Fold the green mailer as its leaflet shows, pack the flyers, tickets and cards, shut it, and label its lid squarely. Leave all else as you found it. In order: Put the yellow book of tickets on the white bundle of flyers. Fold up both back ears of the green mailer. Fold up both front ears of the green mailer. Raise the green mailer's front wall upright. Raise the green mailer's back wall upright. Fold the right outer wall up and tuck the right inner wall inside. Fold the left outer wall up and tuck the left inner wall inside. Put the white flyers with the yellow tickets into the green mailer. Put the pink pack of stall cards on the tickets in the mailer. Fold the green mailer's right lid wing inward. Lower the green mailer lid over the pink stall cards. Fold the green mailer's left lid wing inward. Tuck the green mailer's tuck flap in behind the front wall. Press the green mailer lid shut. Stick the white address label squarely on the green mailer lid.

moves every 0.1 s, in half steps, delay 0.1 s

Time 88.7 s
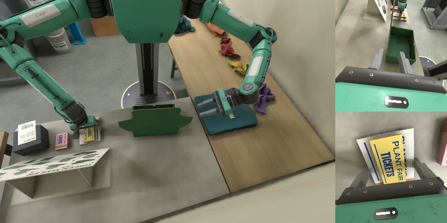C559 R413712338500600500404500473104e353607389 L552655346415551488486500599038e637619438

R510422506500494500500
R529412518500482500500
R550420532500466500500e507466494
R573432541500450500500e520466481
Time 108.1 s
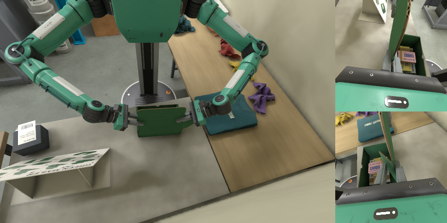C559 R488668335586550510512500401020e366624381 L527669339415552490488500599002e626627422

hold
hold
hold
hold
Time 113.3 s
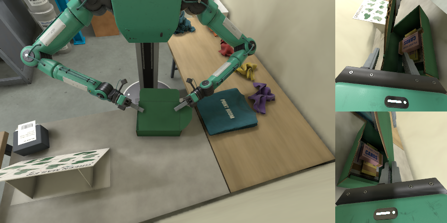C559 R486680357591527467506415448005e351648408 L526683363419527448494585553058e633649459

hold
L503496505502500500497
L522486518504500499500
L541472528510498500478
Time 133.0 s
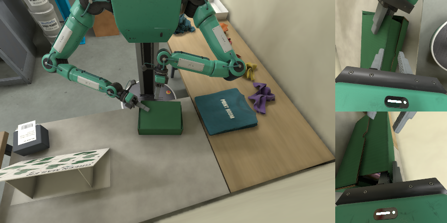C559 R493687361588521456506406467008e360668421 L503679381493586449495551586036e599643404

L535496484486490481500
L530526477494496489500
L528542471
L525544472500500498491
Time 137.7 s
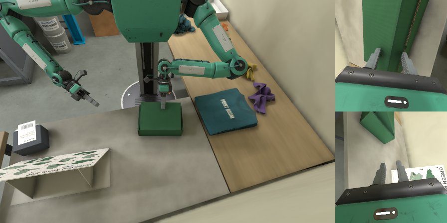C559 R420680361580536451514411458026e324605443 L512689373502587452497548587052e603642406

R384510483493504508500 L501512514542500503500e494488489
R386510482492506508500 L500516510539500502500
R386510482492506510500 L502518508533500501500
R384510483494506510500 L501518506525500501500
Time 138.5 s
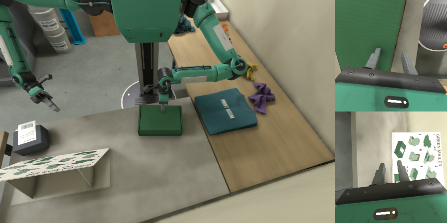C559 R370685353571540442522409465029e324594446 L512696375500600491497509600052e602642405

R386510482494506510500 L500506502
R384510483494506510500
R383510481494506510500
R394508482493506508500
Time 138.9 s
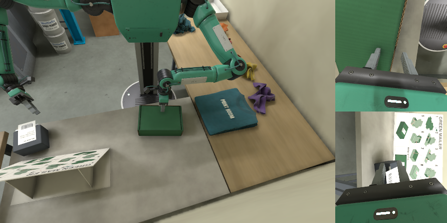C559 R345688349566542438527409468029e324598445 L512697375500600491497509600052e602642405

R434504490495504505500
R477500497
hold
hold
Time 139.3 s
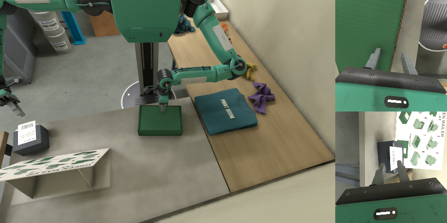C559 R332689347564542435529409470029e324601445 L512697375500600491497509600052e602642405

hold
R502498502
R510504492495500495500 L500488502502498500500
R525514474487498487500 L500460500502492500500
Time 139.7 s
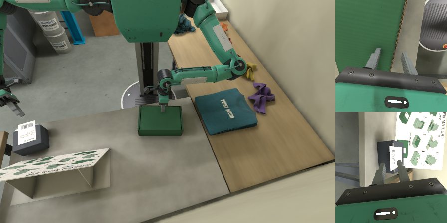C559 R333689346564540435528409471029e324603444 L512696375500600491496509600052e601642405

R535520462482496483500 L496444493500478502500
R535518462484496485500 L493454487501460504500
R530510469490498490500e511548477 L492470483503448503500
R527502476 L494476483502442502500
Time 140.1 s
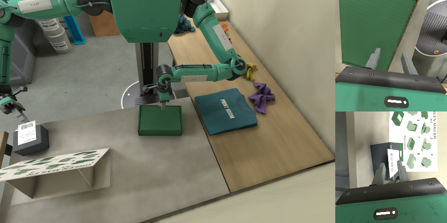C559 R339693338569527433519404481029e326616440 L510687372501600492471507595052e599641402

R521498483498500500483 L492478483502440502497
L490478482503440503500
R504498501500500500485 L490478482503442503500
L492478481501442504500e484484483
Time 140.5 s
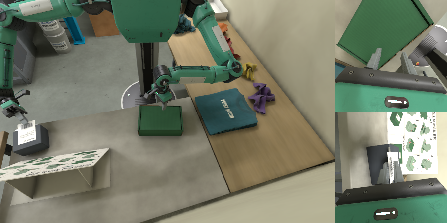C559 R342693335569526433518403482000e326617439 L508682368502600495433505574049e594643400

L492478481501442504500e487470478
L492476481503440503500e484480481
L490476482503440503497e484480481
L492476481503440503500e487472480
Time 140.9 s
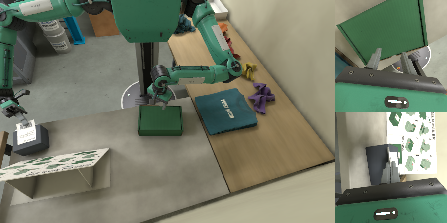C559 R342693335569525433518403482000e326617439 L506678364501600498408502539046e592638396

L492476481503442503500e486480485
L492478481503442503500e483490487
L493482485500454502500e487488488
L497490495500476500500e494490493
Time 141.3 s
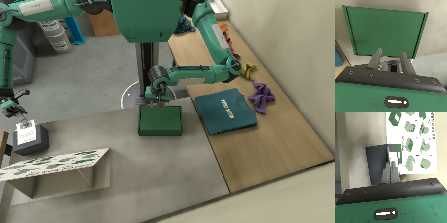C559 R342693335570525433517403482000e326617439 L504674360500600500400500500046e589634394

Le497496497
hold
hold
hold
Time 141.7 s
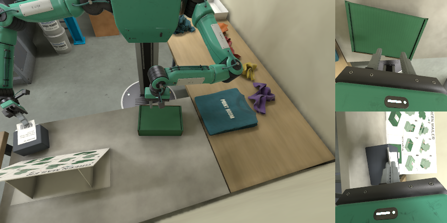C559 R342693335570525433517403482000e326617439 L504673360500600500400500497046e589633393

hold
L502500502
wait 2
L502498502
hold
R501498504
R501480504498500500500
R499458506496500499500
R503436512490500494500
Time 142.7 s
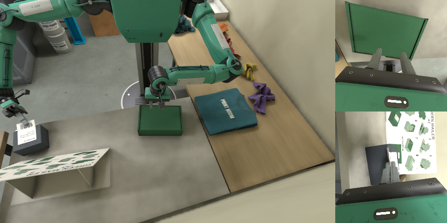C559 R342691335570524432517403483000e326614440 L504674359500600500400500497046e589633393

R514428515487502488500
R549446520489504488500
R587470522492506493500
R612488525495508497500
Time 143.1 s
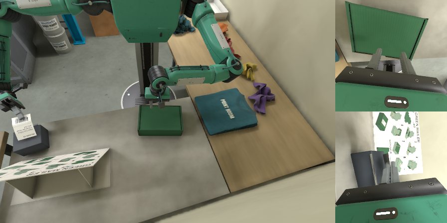C559 R349679339569514429510401490000e324605443 L504673360500600500400500497046e589633393

R622494526498508498500
R627498527498508500500
R629498527498508500500
R629498527500508498500
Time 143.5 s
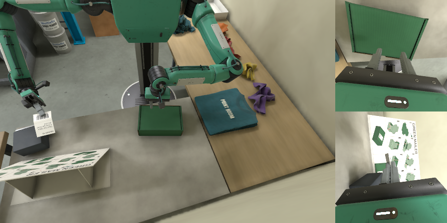C559 R374678343565513425509401491000e324602445 L504673360500600500400500497046e589633393

R627498527500508498500
R626498525498508500500
R626496525498508500500
R628496525498508498500
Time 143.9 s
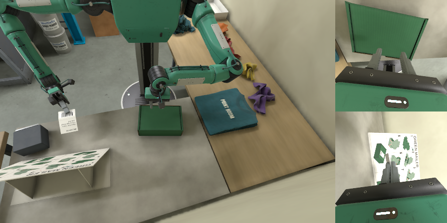C559 R401678348560512421507401491000e325610442 L504673360500600500400500497046e589633393

R629498527498510498500e517582474
R629498527498510500500e524590468
R628498525498508500500
R626498525498508500500
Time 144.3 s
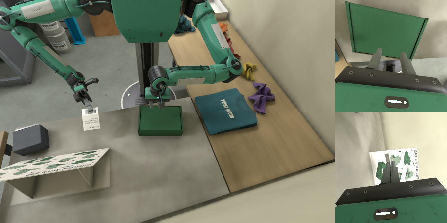C559 R428678353554510417506401492000e330628436 L504673360500600500400500497046e589633393

R626498525498508500500
R624498526498508500500
R622498524498508500500e581604441
R609498523498508500500e584562406
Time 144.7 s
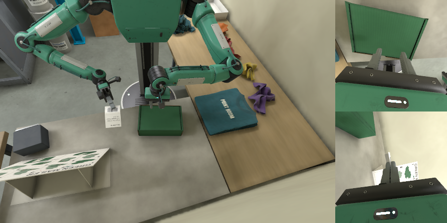C559 R455678358549509413504400492000e344653427 L504673360500600500400500497046e589633393

R596498520498506500500e586522379
R590498517500506500500e595506373
R603498520500508500500e623508369
R618500525498508500500e654512372
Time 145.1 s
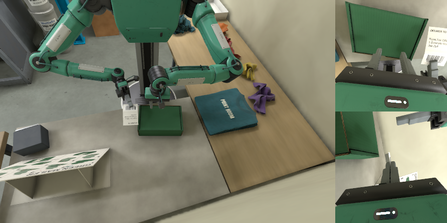C559 R475678361544508411504400493000e365657401 L504674359500600500400500497046e589633393

R626500525498508500500e671512391
R620502525500508500500e665514423
R593516521498506498500e623522465
R556532514496504499500e573528496
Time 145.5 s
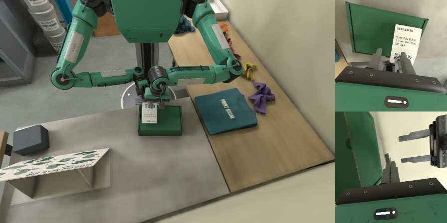C559 R501679366539507408503400494000e397660384 L504674359500600500400500497046e589633393

R522528507e530520508
R505510503e509506502
hold
hold
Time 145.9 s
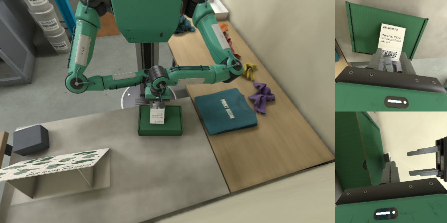C559 R506684367538505407502400496000e401663385 L504673360500600500400500497046e589633393

hold
hold
R498498502
hold
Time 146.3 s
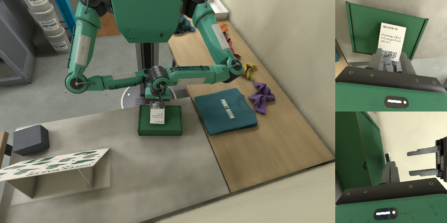C559 R506684367538505408502400495000e401663385 L504673360500600500400500497046e589633393

R498498500
hold
R498498502
hold
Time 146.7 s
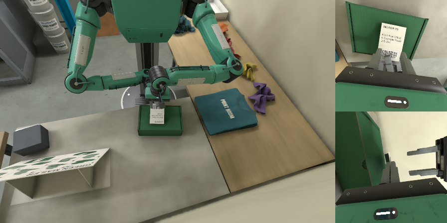C559 R506684367538505408502400495000e401663385 L504673360500600500400500497046e589633393

R500504500 L500508492
R499510494 L503526475
R499516494500498500500 L504542462
R499518496 L503546456500500502500
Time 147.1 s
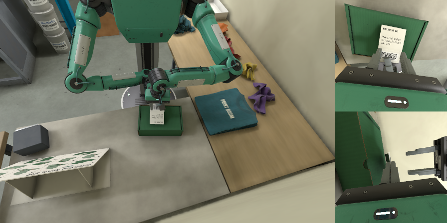C559 R505685366538505408502400495000e400663385 L504677356500600500400500497046e588635393

R500518500 L501544459
R500518502 L502544465
R499514504 L503546475
L502550489
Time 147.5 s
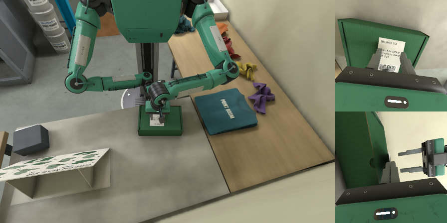C559 R505690365538505408502400495000e400664386 L505687347500600501400500497046e585639394

L500544500
L500532500
L500518502e498502500
L500510502
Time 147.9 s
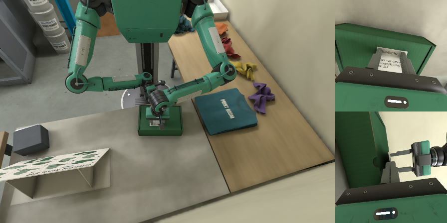C559 R505690366539505408502400495000e400664386 L505695346499600500400499497046e585641394

R500498502
hold
hold
R500498502500500500512
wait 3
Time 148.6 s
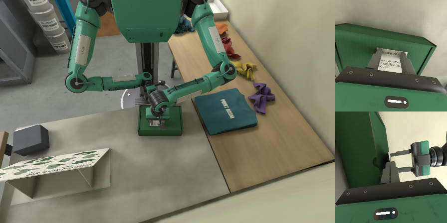C559 R505690366538505408502400495000e400664386 L505695346500600500400500497046e585641394

hold
hold
R499498504
R493492516
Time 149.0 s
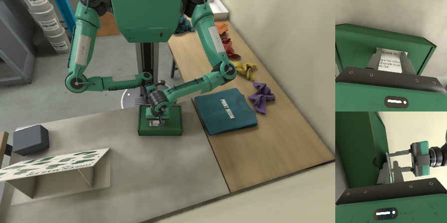C559 R505690366538505408502400495012e400664386 L505695346500600500400500497046e585641394

R487488534
R478486550
R481488543e492506508
R489494523e498500502
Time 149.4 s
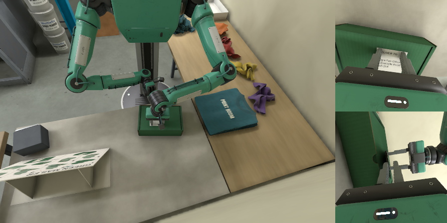C559 R502688373539506408502400495012e398666388 L505695346500600500400500497046e585641394

hold
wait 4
R500500500
hold
hold
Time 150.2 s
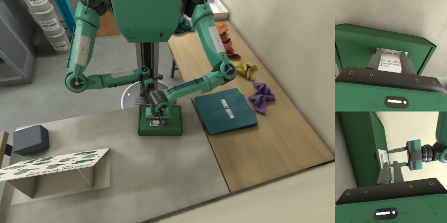C559 R502687375539505408502400495012e398666388 L505695346500600500400500497046e585640394

hold
R467494499500500500505 L500494508
R434488498502500500509 L499482515
R416486498 L498484527
R416486500502502502505e420460507 L498498535
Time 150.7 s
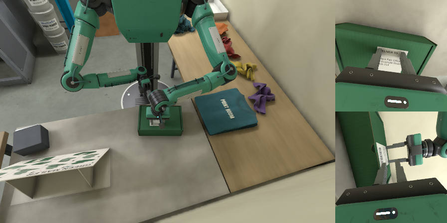C559 R493686374539506408502400494021e387662389 L505693348500600500400500497046e586640395

R418486500e422456509 L500514527
R420486497502502502504e421456513 L501518512
R418488498e419454522 L499498506
R424488498e424454525 L499480513
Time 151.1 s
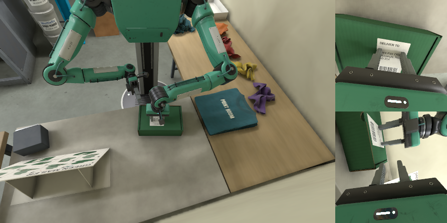C559 R475683374538508408503400492030e370652393 L505695352500600500400500497046e587642396

R453492500500500500500 L499484523
R484496501 L499502533
L502518526
L503518512
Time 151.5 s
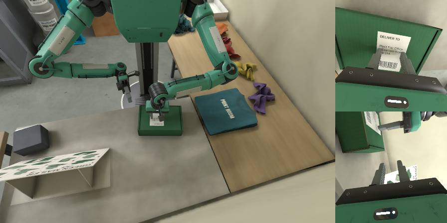C559 R467682374538508408503400492030e364648395 L504694357500600500400500497046e589643397

L501496506
L501480512
L499484525
L499500533
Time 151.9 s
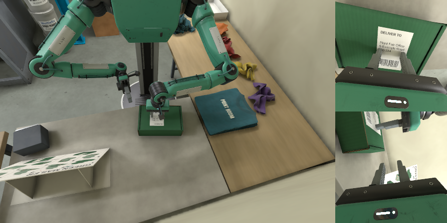C559 R467682373538508408503400492030e364648395 L504693359500600500400500497046e590643398

L500516527
L501520512
L500498508
L501478512
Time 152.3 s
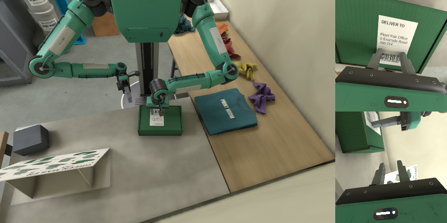C559 R467682374538508408503400492030e364648395 L504696363500600500400500497046e590644399

L499482523
L499500533
L500518527e505506505
L500524510
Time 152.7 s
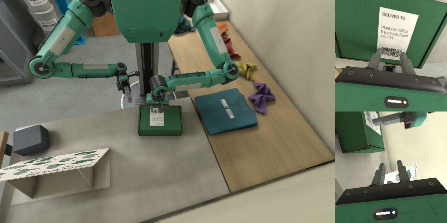C559 R467682374538508408503400492030e364649395 L504694368499600500400499497046e592645400

L500516502
hold
hold
L502480500
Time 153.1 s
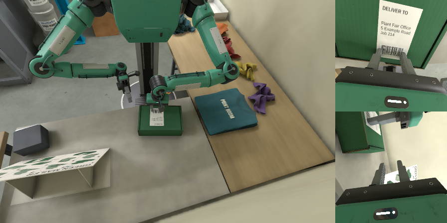C559 R467682374538508408503400492030e364649395 L504696368500600500400500497046e592645400

L508450498
L523432493
L543436489
R501498504 L562442482
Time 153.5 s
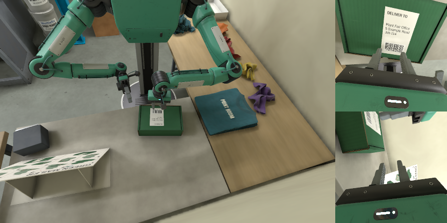C559 R467682373538508408503400492030e364649395 L508685367500600500400500497046e595640399

L575446477
L579448477
L579448477
L579448479
